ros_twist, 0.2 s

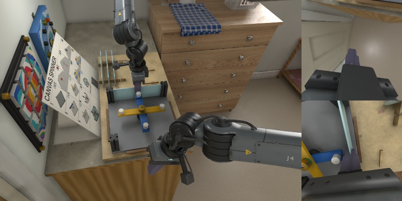R 275 -164 895, 0 0 -100, -1 -100 0, 3. L 294 250 965, 37 -1 -93, -93 0 -37, 0. Base. Camera 373 506 1572, -16 -65 -74, -98 19 4

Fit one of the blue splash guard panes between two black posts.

right_twist: {linear: {x: 0.000, y: -0.002, z: -0.022}, angular: {x: 0.00, y: 0.00, z: 0.00}}
right_gripper: {position: 0.000}
left_twist: {linear: {x: 0.000, y: 0.000, z: 0.000}, angular: {x: 0.00, y: 0.00, z: 0.00}}
left_gripper: {position: 0.000}
cmd_vel: {linear: {x: 0.000, y: 0.000}, angular: {z: 0.00}}
